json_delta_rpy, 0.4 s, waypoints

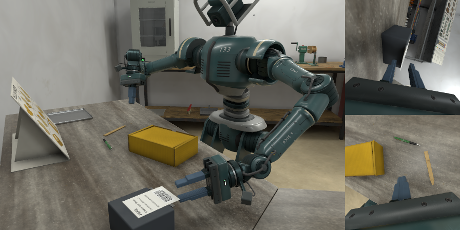R 422 -212 151, 29 29 -91, 40 -90 -16, 0. L 638 404 80, 92 -35 -16, 15 -5 99, 32. Base. Camera 1027 880 466, -58 -76 -30, -79 61 -1

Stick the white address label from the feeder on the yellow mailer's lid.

{"right": {"position": {"x": -0.2, "y": -0.1, "z": 0.0}}, "left": {"position": {"x": 22.6, "y": -8.6, "z": -0.9}, "rotation": {"roll": 0.1, "pitch": 0.1, "yaw": 0.1}}, "base": {"forward": 0.0, "left": -0.1, "turn_left": 0.0}}
